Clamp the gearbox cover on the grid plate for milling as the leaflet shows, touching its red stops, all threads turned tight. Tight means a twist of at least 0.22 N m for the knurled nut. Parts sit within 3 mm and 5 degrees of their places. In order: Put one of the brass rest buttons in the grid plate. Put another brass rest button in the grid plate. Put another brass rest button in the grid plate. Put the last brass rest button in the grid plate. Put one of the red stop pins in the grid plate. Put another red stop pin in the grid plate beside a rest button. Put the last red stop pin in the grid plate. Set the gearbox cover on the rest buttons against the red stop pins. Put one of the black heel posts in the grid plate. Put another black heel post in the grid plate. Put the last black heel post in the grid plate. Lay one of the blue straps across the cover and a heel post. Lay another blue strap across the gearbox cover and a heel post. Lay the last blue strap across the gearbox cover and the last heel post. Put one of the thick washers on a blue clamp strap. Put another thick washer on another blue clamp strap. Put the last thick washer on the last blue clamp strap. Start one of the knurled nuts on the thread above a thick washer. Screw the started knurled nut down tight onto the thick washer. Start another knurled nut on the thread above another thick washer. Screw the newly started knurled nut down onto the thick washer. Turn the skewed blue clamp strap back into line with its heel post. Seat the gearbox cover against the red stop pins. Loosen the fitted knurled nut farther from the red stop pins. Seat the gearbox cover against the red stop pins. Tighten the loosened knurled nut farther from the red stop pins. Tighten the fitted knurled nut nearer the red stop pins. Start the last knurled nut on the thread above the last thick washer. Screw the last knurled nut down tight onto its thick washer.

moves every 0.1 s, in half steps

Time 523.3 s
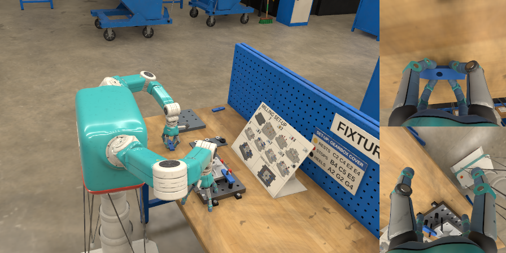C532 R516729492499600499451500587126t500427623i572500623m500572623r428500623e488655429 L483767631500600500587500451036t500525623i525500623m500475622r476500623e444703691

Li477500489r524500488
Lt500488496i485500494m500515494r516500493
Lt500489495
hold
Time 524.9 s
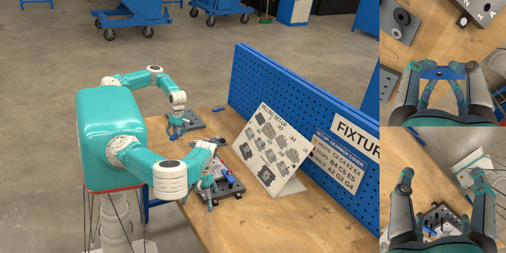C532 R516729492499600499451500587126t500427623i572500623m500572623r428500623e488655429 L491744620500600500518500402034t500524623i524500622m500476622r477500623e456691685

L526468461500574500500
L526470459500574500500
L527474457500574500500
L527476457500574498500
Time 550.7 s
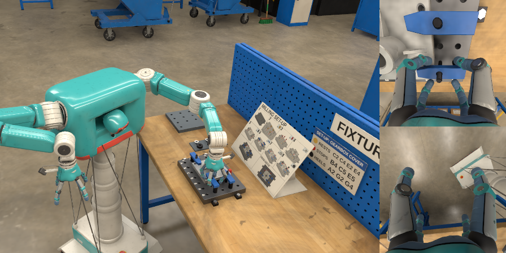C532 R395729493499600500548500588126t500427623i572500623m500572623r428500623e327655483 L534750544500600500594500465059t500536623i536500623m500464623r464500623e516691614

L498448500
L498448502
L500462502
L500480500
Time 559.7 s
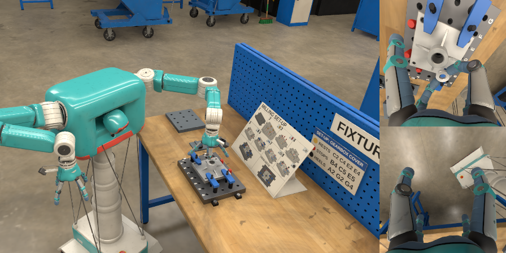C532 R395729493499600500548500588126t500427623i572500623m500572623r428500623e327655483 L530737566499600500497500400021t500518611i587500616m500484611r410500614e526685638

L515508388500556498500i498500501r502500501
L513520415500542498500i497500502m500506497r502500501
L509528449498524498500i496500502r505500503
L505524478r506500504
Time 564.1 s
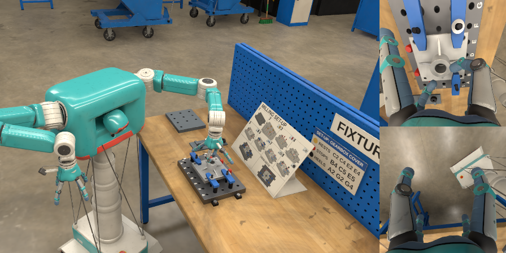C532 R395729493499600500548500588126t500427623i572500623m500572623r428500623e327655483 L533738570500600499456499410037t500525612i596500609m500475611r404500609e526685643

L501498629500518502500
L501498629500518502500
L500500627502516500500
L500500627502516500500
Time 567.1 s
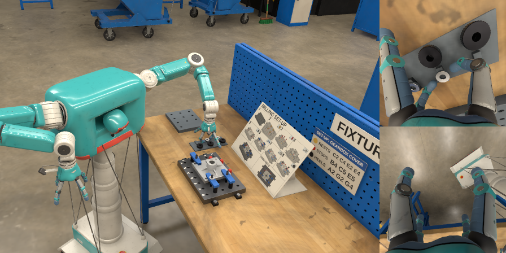C532 R395729493499600500548500588126t500427623i572500623m500572623r428500623e327655483 L534767645500600500427500432037t500525612i596500609m500475611r404500609e510678703

hold
Lt500495500m500505500
Lt500496500m500505500
Lt500497500m500505500
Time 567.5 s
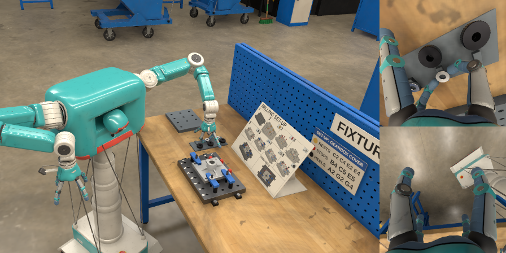C532 R395729493499600500548500588126t500427623i572500623m500572623r428500623e327655483 L534767645500600500427500432025t500519612i596500609m500481611r404500609e510678703

Lt500497500m500505500
Lt500496500m500505500
Lt500498500m500501500
Lt500499498m500504497r501500501
Lt500498497i497500503m500506496r504500504
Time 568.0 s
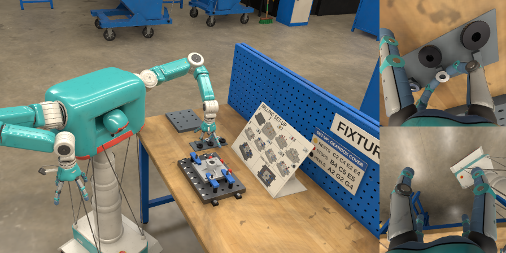C532 R395729493499600500548500588126t500427623i572500623m500572623r428500623e327655483 L534767645500600500427500432020t500517612i596500609m500483612r404500609e510678703

Li494500505m500506496r505500504
Lt500496498m500506497r506500505
Li495500504r505500504
Li495500504r503500502
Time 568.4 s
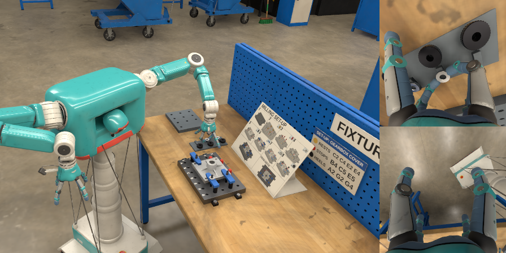C532 R395729493499600500548500588126t500427623i572500623m500572623r428500623e327655483 L534767645500600500427500432019t500517611i591500613m500485611r411500615e510678703

Li495500504
L498496500
L498490500i498500501
L500482502
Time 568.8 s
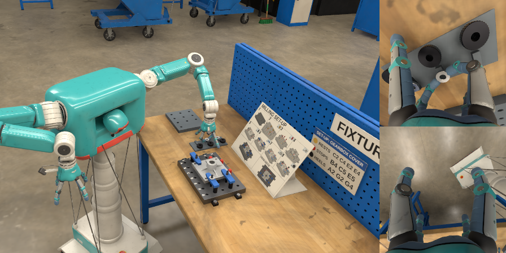C532 R395729493499600500548500588126t500427623i572500623m500572623r428500623e327655483 L533766645500600500427500432019t500517611i586500617m500484611r416500618e510677703

L500480502
L500472498
L501458494
L505440476500504500500
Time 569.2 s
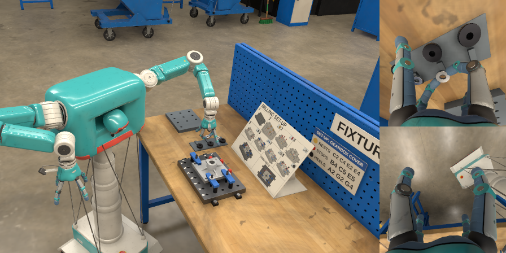C532 R395729493499600500548500588126t500427623i572500623m500572623r428500623e327655483 L534760644500600500427500432019t500517611i582500619m500484611r416500618e509675704

L509424451500512500500
L514422419500518500500
L519432397500520502500
L523444384500522502500
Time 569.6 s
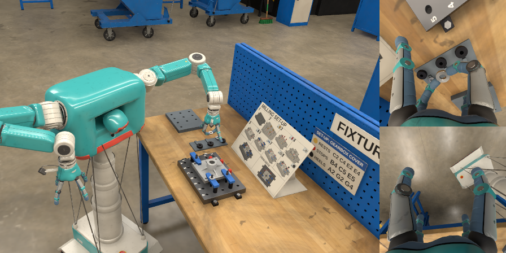C532 R395729493499600500548500588126t500427623i572500623m500572623r428500623e327655483 L537745628500600500420500441019t500517611i582500619m500484611r416500618e515677696

L522456380500524500500e552524398
L521466376500524498500
L522474374500522498500
L522482374500522500500
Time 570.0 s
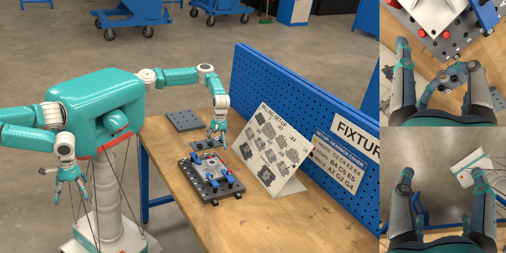C532 R395729493499600500548500588126t500427623i572500623m500572623r428500623e327655483 L542738602500600500410500455019t500517611i582500619m500484611r416500618e525682672

L522490374500524500500
L522494372500524498500
L522496374498522498500
L522500380498522498500
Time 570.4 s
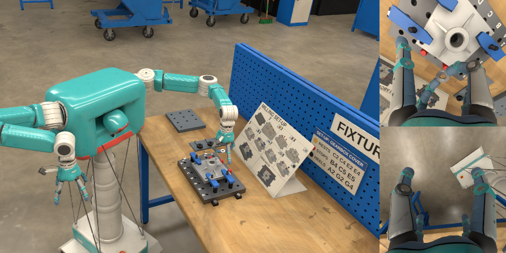C532 R395729493499600500548500588126t500427623i572500623m500572623r428500623e327655483 L547736574499600500404499472019t500517611i582500619m500484611r416500618e526685643

L522510390500522498500
L517520414500516498500
L509528451500508498500
L504524481
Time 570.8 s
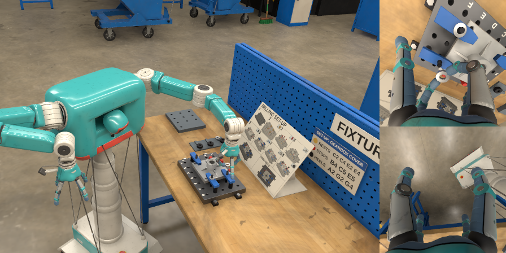C532 R395729492499600500548500588126t500427623i572500623m500572623r428500623e327655483 L551741555499600501401499483019t500517611i582500619m500484611r416500618e519687620

L503512495
hold
hold
hold
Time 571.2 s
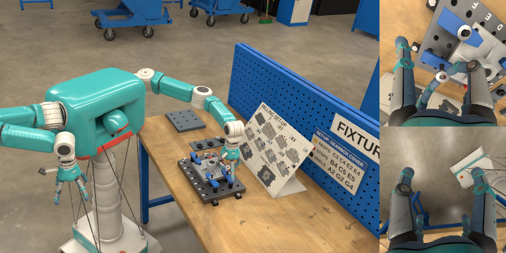C532 R395729493499600500548500588126t500427623i572500623m500572623r428500623e327655483 L551742554500600500401500483019t500517611i582500619m500484611r416500618e519688619

L500506502
L502516500
L502520500
L500518500
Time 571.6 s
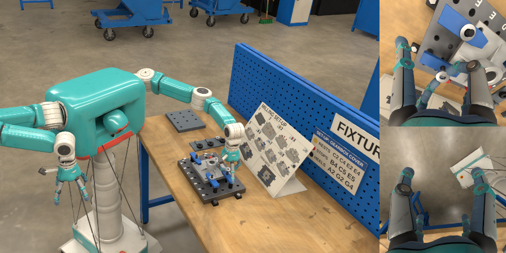C532 R395729493499600500548500588126t500427623i572500623m500572623r428500623e327655483 L552746554500600500401500483019t500517611i582500619m500484611r416500618e518690618

L498516502
L498512500
L498512500
L498510500
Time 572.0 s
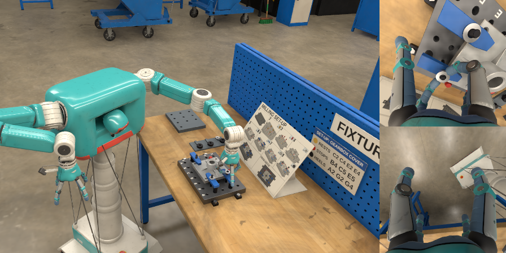C532 R395729493499600500548500588126t500427623i572500623m500572623r428500623e327655483 L552749554500600500401500483019t500517611i582500619m500484611r416500618e518691618

L498506502
hold
hold
hold
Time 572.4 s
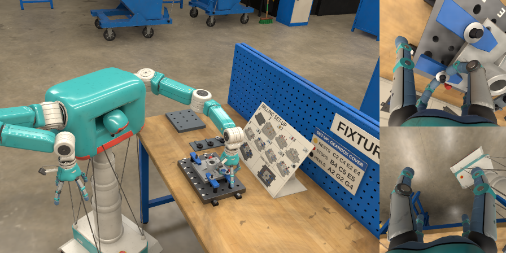C532 R395729493499600500548500588126t500427623i572500623m500572623r428500623e327655483 L552751554500600500401500483019t500517611i582500619m500484611r416500618e518692618

L500494500t500498499i502500499m500503499r498500499
Lt500501500i501500500m500501500r499500500
L498494500t500502500m500499500
Lt500503500m500497500
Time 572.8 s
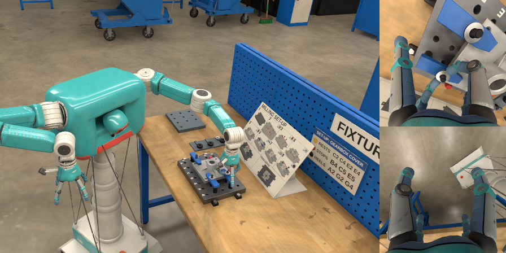C532 R395729493499600500548500588126t500427623i572500623m500572623r428500623e327655483 L552750554500600500401500483021t500518611i583500619m500484612r417500619e518692618

Lt500504500m500496500
Lt500507500i504500498m500492500r496500497
L498494500t500505500i508500494r495500496
L498490500i510500492r491500493
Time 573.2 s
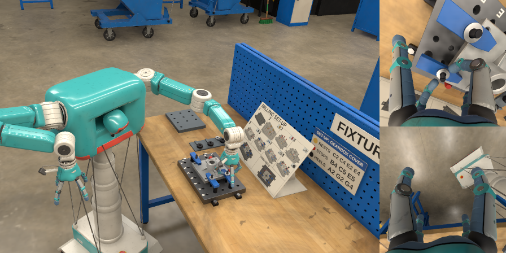C532 R395729493499600500548500588126t500427623i572500623m500572623r428500623e327655483 L552750554500600500401500483033t500524611i586500617m500478611r417500619e518692618

L498476502i507500494m500497500
L499462506
L498454525i504500497r489500491
L498454552i505500496
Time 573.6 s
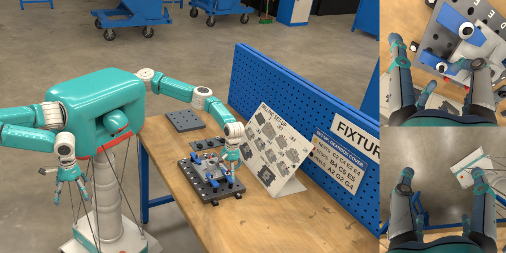C532 R395729493499600500548500588126t500427623i572500623m500572623r428500623e327655483 L551743556500600500401500483037t500525611i589500615m500475611r412500615e520688622

L499466586500498500500i504500497
L497480612500496500500i503500497
L496492624500496500500i503500497
L496496626500496502500i503500497
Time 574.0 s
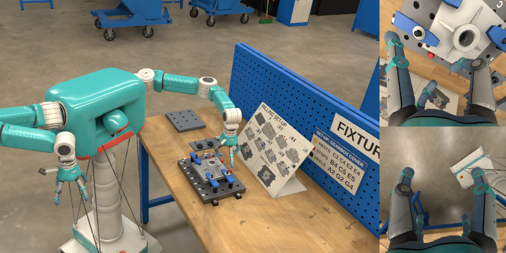C532 R395729493499600500548500588126t500427623i572500623m500572623r428500623e327655483 L551739578501600500402501481037t500525611i591500613m500475611r406500610e527685646

L496498626500494502500i502500498
L494498627
L494498627500496500500i503500497
L496500626500494502500
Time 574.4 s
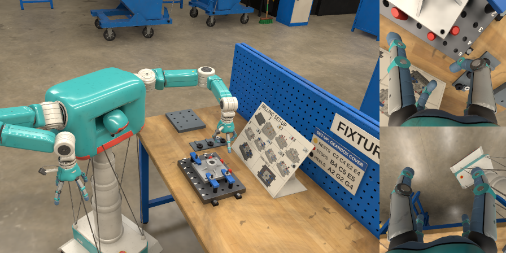C532 R395729493499600500548500588126t500427623i572500623m500572623r428500623e327655483 L550739605501600500403501478037t500525611i590500614m500475611r405500610e525682673

L496506626500494502500
L496514624500496500500
L497524622500496500500
L496534618500496500500
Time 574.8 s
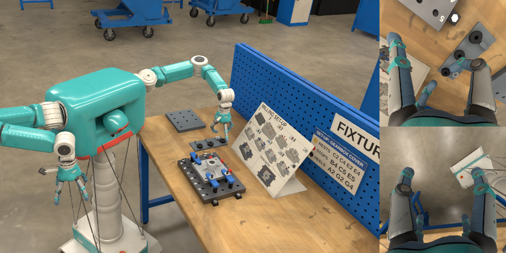C532 R395729493499600500548500588126t500427623i572500623m500572623r428500623e327655483 L549742632500600500403500474037t500525611i590500614m500475611r405500610e515677695

L496546606500496502500
L497554587500496502500
L498552554
L500540527
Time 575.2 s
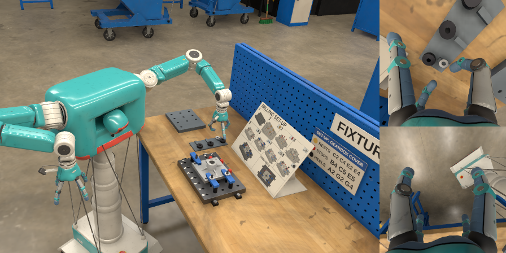C532 R395729493499600500548500588126t500427623i572500623m500572623r428500623e327655483 L548753650499600500404499471037t500525611i590500614m500475611r405500610e508674704

L500522508
hold
hold
hold
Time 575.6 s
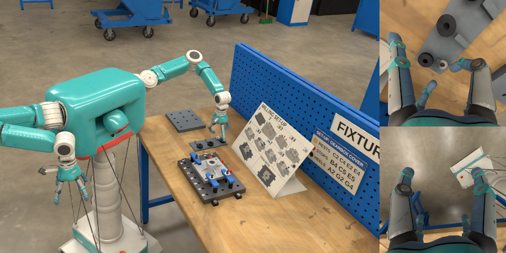C532 R395729493499600500548500588126t500427623i572500623m500572623r428500623e327655483 L548757651500600500404499472037t500525611i590500614m500475611r405500610e509675704

L500508500
L498518498
L498526498
L500530500
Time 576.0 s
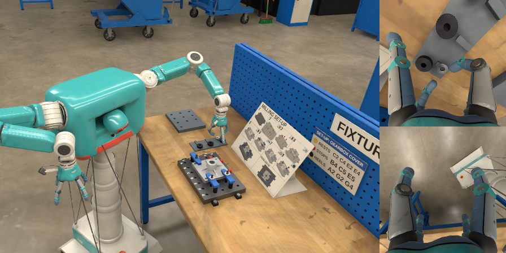C532 R395729493499600500548500588126t500427623i572500623m500572623r428500623e327655483 L548761651499600500404499472037t500525611i590500614m500475611r405500610e509677704

L500530500
L498524500
L498516500
L498510502e503498495
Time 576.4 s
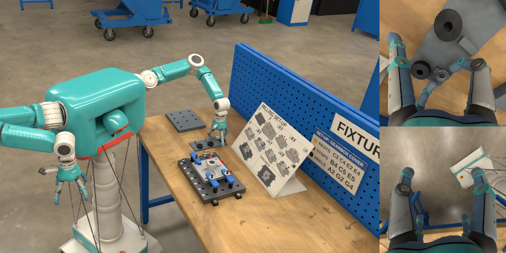C532 R395729493499600500548500588126t500427623i572500623m500572623r428500623e327655483 L548766651499600500404499472037t500525611i590500614m500475611r405500610e511680703

L500504502
L500498500
hold
hold
Lt500496500i507500494m500505500
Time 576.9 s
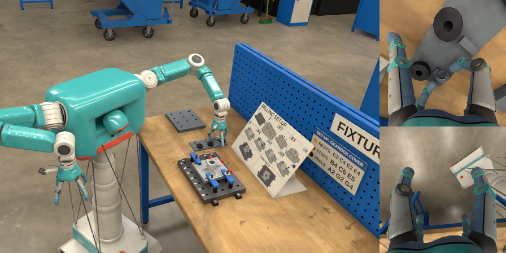C532 R395729493499600500548500588126t500427623i572500623m500572623r428500623e326655483 L548767651499600500404499472037t500525611i590500614m500475611r405500610e511679702

Lt500495500
Lt500495500i506500495m500505500
Lt500496500m500506500
Lt500497500m500506500
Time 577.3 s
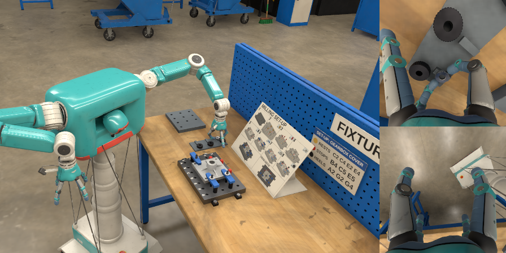C532 R395729493499600500548500588126t500427623i572500623m500572623r428500623e326655483 L548767651499600500404499472025t500519611i595500609m500481612r405500610e511679702

Lt500497500r499500499
Lt500496500m500506500
Lt500500499m500503498
Lt500498498i498500502m500506496r501500500
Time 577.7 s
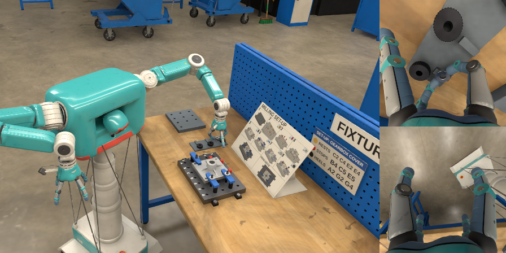C532 R395729493499600500548500588126t500427623i572500623m500572623r428500623e326655483 L548767651499600500404499472021t500518612i596500609m500484612r406500610e511679702

Lt500498497i495500504m500506495r503500503
Lt500495497i493500505m500506496r504500504
Li494500505m500505498r504500503
Lt500496498i495500504r504500503
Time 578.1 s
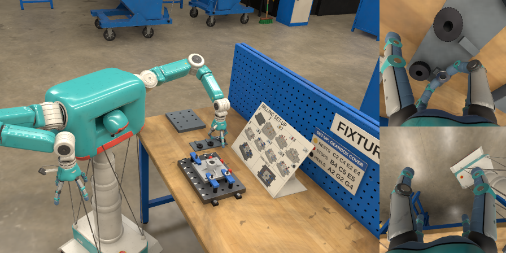C532 R395729493499600500548500588126t500427623i572500623m500572623r428500623e327655483 L548767651499600500404499472020t500518611i590500614m500485611r412500615e511679702

Li494500504
Li496500503m500506497
hold
L500492500i498500501
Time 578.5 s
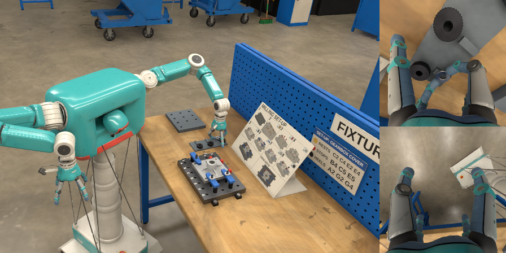C532 R395729493499600500548500588126t500427623i572500623m500572623r428500623e327655483 L548767651499600500404499472020t500518611i586500617m500485611r414500617e511679702

L500486500i499500500
L500480500
L498478500i498500501
L498466498i496500502
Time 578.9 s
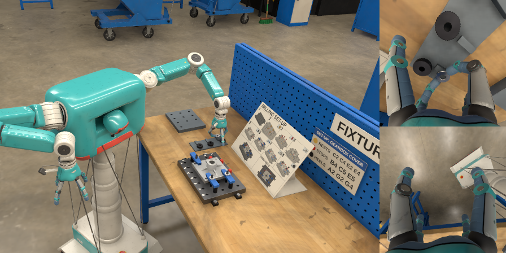C532 R395729493499600500548500588126t500427623i572500623m500572623r428500623e327655483 L548763651499600500404499472020t500518611i584500618m500485611r414500617e510677703

L494450491
L485432469
L472422441500502500500i498500501
L460426417500504500500
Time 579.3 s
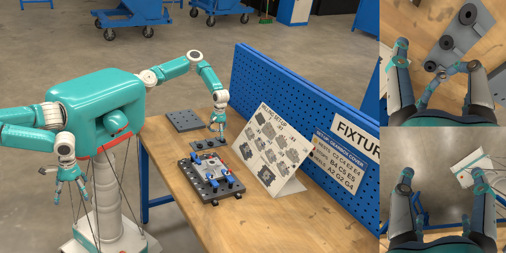C532 R395729493499600500548500588126t500427623i572500623m500572623r428500623e327655483 L544749642500600500404500473020t500518611i580500619m500485611r414500617e510674703

L453438402500506500500
L449452393500506500500
L446462389500506500500
L445470387500506500500
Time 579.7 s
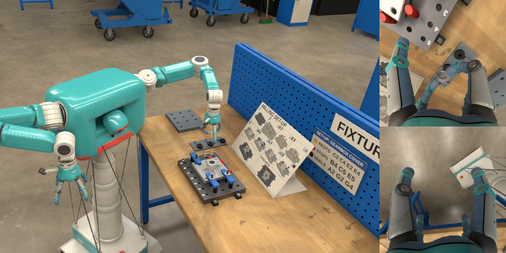C532 R395729493499600500548500588126t500427623i572500623m500572623r428500623e327655483 L533739619500600500403500477020t500518611i580500620m500485611r414500617e518677691

L445476385500506500500e544520404
L445484385500506500500
L445492387498506500500
L447504395498506500500
